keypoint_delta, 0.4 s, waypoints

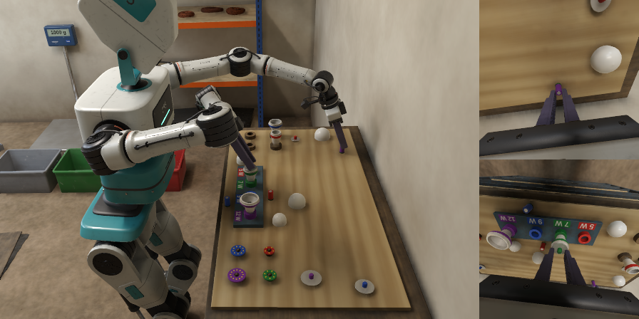R 3 786 1231, 47 88 -5, 10 0 99, 26. L 346 849 1437, 34 94 -2, 4 1 100, 16. Base. Camera 900, -2 53 85, 100 4 0

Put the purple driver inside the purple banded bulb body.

R500479498501500500501500500 L498486498500499497501500506 B500500500
